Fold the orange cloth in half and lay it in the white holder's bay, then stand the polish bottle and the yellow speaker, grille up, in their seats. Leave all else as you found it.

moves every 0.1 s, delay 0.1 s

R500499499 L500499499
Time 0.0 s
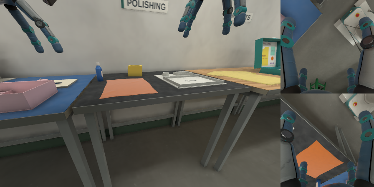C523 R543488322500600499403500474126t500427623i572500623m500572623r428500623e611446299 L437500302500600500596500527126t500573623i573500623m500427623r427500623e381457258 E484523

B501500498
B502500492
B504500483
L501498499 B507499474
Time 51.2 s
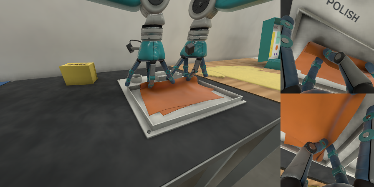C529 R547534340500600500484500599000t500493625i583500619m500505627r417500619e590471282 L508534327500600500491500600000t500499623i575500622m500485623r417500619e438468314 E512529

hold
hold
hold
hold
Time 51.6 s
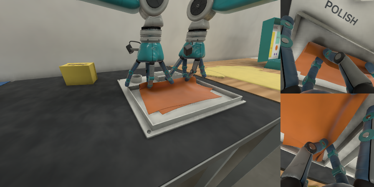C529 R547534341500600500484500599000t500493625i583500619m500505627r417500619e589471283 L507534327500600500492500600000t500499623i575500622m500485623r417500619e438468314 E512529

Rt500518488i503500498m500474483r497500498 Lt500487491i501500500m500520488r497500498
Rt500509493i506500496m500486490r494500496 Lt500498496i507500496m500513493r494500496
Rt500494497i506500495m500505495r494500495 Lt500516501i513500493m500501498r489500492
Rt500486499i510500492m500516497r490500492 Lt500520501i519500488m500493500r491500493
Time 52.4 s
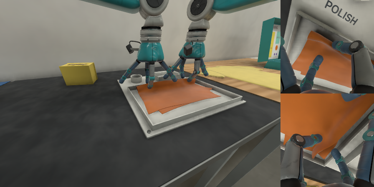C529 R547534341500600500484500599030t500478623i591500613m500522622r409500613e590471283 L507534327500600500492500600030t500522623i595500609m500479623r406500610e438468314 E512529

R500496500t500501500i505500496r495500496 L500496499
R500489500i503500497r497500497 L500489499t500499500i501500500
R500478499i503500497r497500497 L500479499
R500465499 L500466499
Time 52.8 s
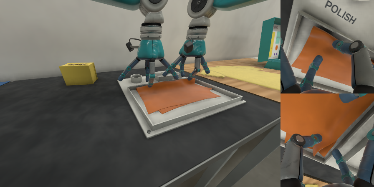C529 R547530341500600500484500599029t500479623i595500610m500522623r405500610e590469282 L507530327500600500491500600030t500521623i597500608m500478623r404500608e437465314 E512529

R499459499 L500460499
R499466499 L499466499
R500478499 L499478500
R500489499 L500489500
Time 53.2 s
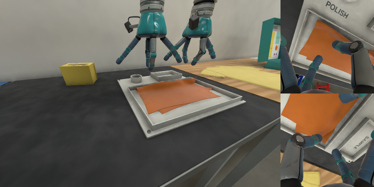C529 R547517341500600500484500599029t500479623i596500608m500522623r404500608e590462282 L507517327500600500492500600029t500521623i596500608m500478623r404500608e437459313 E512529

hold
hold
hold
R503501498t500505500m500494500 L500501497500499500500t500506500m500495500
R506504495499499500500t500508500m500492500 L499504494t500514500m500487500
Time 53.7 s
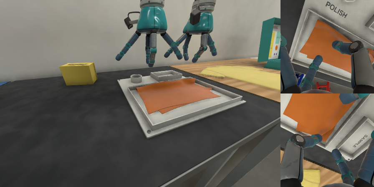C529 R547516341500600500484500599029t500479623i596500608m500522623r404500608e590462282 L507516327500600500491500600029t500521623i596500608m500478623r404500608e437458313 E512529

R511509492498497500500t500504498i499500501m500493497r501500501e512503496 L497508489500498500500t500521500m500479500
R515513489498495499500t500502500i501500500m500497500r500500501e515503495 L496512486t500525500m500474500
R518515487498494499500t500504500m500496500 L496515484501497500500t500519500m500479500
R520516486497494499500t500502501m500498501 L496515483501497500500m500487499
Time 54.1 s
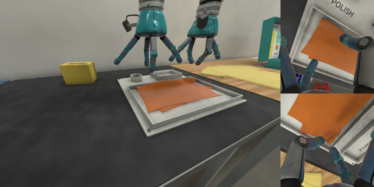C529 R552520337501600498479503598017t500485622i597500608m500515622r403500608e596463280 L506520322500600500489500599076t500545624i596500608m500456624r404500608e435460313 E512529

R521519485496493499500t500504500m500496500 L495517482500497501500
R520517486497493499500t500502499i500500499m500496498 L496516483500497500500
R519516487497494500500t500507496i499500501m500489494r501500500 L497514483501497500500
R517514488497495500500t500501499i501500499m500498499r498500498 L496512485501497500500
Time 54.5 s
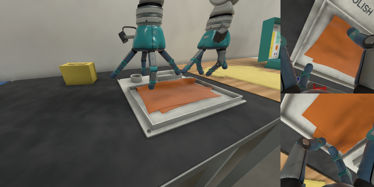C529 R561528331503600493469507595008t500489622i595500610m500510622r406500610e604467276 L505528315500600501484499599091t500552624i596500608m500448623r404500608e434463314 E512529

R513510491498496499500t500504498i500500499m500493497r499500499 L497509489500498500500
R507506494t500507497i498500502m500490495r501500501 L498504494
R503502497499499500500t500509495i495500504m500487492r504500503
Rt500497503i504500496m500506504r496500497 L500499498
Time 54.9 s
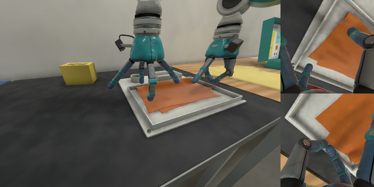C529 R566533328504599491465510593000t500494620i592500612m500503619r408500612e607469275 L504531312500600502482498598092t500552624i596500608m500447623r404500608e433464314 E512529

R500499499500500500500t500497502i504500496m500504503r496500496
Rt500497503i506500495m500507504r494500495
Rm500504502
R500498500t500499501
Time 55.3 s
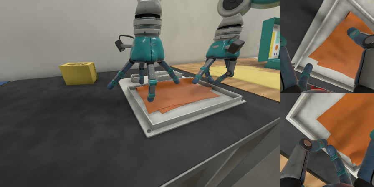C529 R566533328503599490465510593004t500491623i596500609m500508622r404500609e607469275 L504532312499600502482498598092t500552624i596500608m500447623r404500608e433464314 E512529

hold
R499499499 L500500500
R499505499 L500506500
R499511499499500499500 L500512500
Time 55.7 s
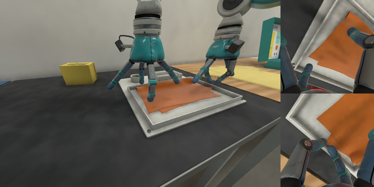C529 R566534328503599490465510593006t500490623i597500608m500510623r403500608e606470275 L504532312499600502482498598092t500552624i596500608m500447623r404500608e434465314 E512529

R500512499 L501515500
R500508499 L501514500501499501500
R500504498 L500509499
R500502498 L500504499
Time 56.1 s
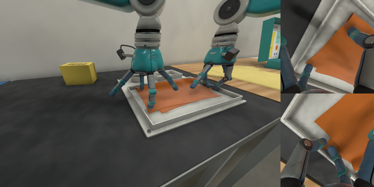C529 R566538328504599489465512593006t500490623i597500608m500510623r403500608e606472276 L504538312498600502481498598092t500552624i596500608m500447623r404500608e435468314 E512529

R500501499
R500501499 L499501500
R500501499
R500501499
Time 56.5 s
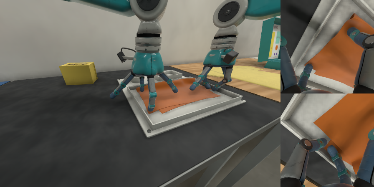C529 R566539328504599489465511593006t500490623i597500608m500510623r403500608e606473276 L504539312499600502481498598092t500552624i596500608m500447623r404500608e435468315 E512529

L500501499t500500499m500501501
hold
hold
Rm500502502
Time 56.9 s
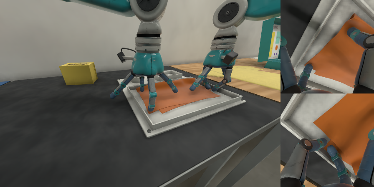C529 R566540328504599489465511593005t500490623i597500608m500509622r403500608e606473276 L504539312499600502481498598092t500552623i596500608m500447623r404500608e435468315 E512529

hold
Rm500503502 L499501500501500500500
R500501499
Rm500504502 L499502499500500499500m500501501
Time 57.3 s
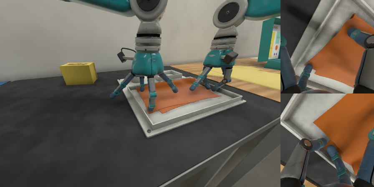C529 R566539328504599490465511593005t500490623i597500608m500508622r403500608e606473276 L504539312499600502481498598092t500552623i596500608m500447623r404500608e435469315 E512529

L499502499498500499500
R500501499499500500500m500505502
Lt500500501
Rm500506503
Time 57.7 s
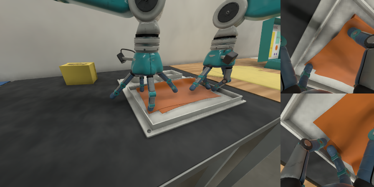C529 R566540328504599489465512593005t500490623i597500608m500508622r403500608e606473276 L504539312500600500481500598092t500553622i596500608m500447624r404500608e434469315 E512529

hold
Rm500506503
R500501496
R500501494m500507503
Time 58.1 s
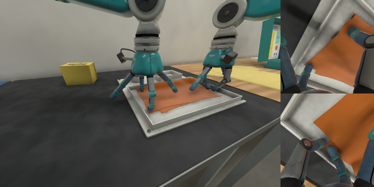C529 R566539328504599489465512593005t500490623i597500608m500509622r403500608e606473276 L504539312500600500481500598092t500553623i596500608m500448624r404500608e434469315 E512529

R501501493
R501501492m500506503
R501502492
R501502493
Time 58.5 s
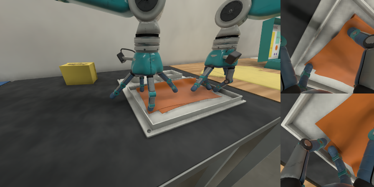C529 R566539325504599489465512593007t500490623i597500608m500511623r403500608e608472274 L504539312500600500481500598092t500553623i596500608m500448624r404500608e434469315 E512529

R501502492 Lm500500499
R501502492
hold
Rm500504502
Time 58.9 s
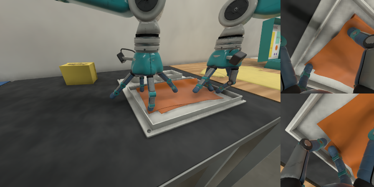C529 R567539323504599489465511593007t500490623i597500608m500511623r403500608e610472274 L504539312500600500481500598092t500553623i596500608m500448623r404500608e434469315 E512529

hold
Rm500503502
Rt500495500m500508502
R500500499t500489500m500516502 Lm500500501
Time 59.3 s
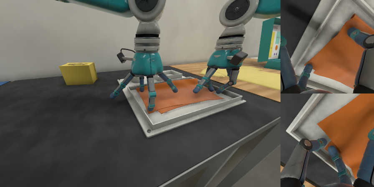C529 R567539323504599489465511593007t500490623i597500608m500511623r403500608e610472273 L504539312500600501481499598092t500553623i596500608m500447623r404500608e434469315 E512529

R500497499500499500500m500518501
R498494501501494501500t500493500m500518502
R496492504502488503500m500514501
R494493506504481504500m500502500
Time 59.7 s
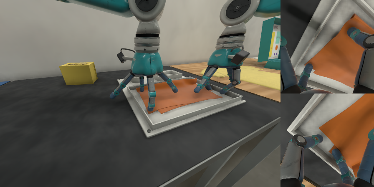C529 R566538323504599490459510591034t500479623i597500608m500527624r403500608e610472273 L504539312500600500481500598092t500553623i596500608m500447623r404500608e434469315 E512529

R492495508506476504500m500494499
R492498508506474504500m500492499
R492498508506475504500
R494498506504481503500m500496499e500500500
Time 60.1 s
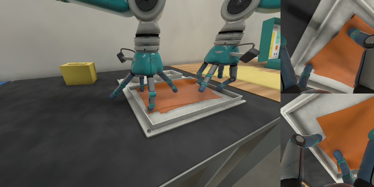C529 R563537327499600499430500571032t500479623i597500608m500524624r403500608e610473273 L504539312500600500481500598092t500553623i596500608m500447623r404500608e434469315 E512529

R496498504503488502500e499499501
Re500499500 Lt500500499
R499499500501498500500
Lm500501500
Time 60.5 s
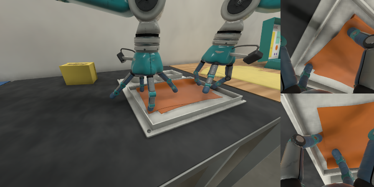C529 R561537328497600502420496560029t500479623i597500608m500521623r403500608e610472273 L504539312500600500481500598092t500552623i596500608m500447623r404500608e434469315 E512529

hold
Lt500500501
hold
R500499500
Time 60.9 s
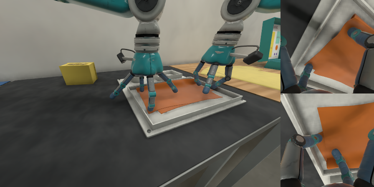C529 R561537328497600502419496559029t500479623i597500608m500521623r403500608e610472273 L504539312500600500481500598092t500553623i596500608m500448623r404500608e434469315 E512529

R499500503500501501500
R499503506501501501500
R499505505501500501500
R499507502
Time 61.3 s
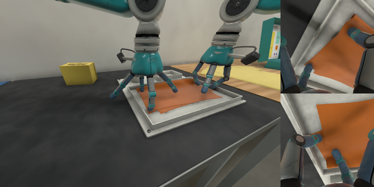C529 R561538330496600503420495559029t500479623i597500608m500521623r403500608e609473274 L504539312500600500481500598092t500553623i596500608m500448623r404500608e434469315 E512529

R499505501
R500503500
hold
R500502499
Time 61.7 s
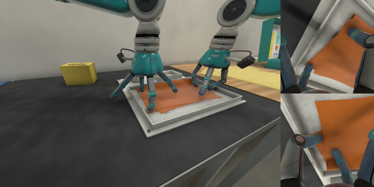C529 R561539331496600503420494559028t500480623i597500608m500521623r403500608e609474274 L504539312500600500481500598092t500553623i596500608m500448623r404500608e434469315 E512529

hold
Rt500498501
hold
Lm500500499
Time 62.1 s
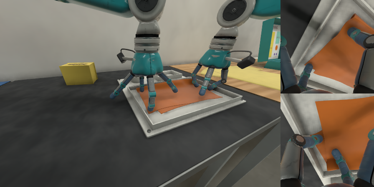C529 R561539331496600503420495559028t500480622i597500608m500521623r403500608e609474274 L504539312500600500481500598092t500553623i596500608m500448623r404500608e434469315 E512529

Lm500500499
Rt500497502 Lm500499500
hold
Lm500500501
